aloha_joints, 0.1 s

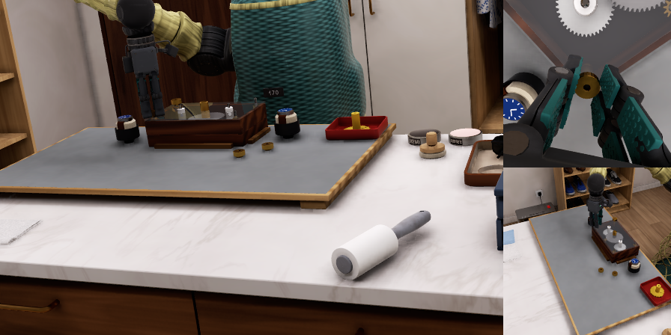R joints 135 35 52 100 -56 -78 -67, 731 -159 122, 0 0 -100, 90 44 0, 22. Torso joints 449. Camera 2530 615 540, -91 -28 -29, -25 96 -13
[2.362, 0.611, 0.907, 1.749, -0.969, -1.353, -1.176, 0.20, 0.449]

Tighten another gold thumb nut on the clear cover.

[2.415, 0.573, 0.824, 1.748, -0.913, -1.304, -0.743, 0.11, 0.449]
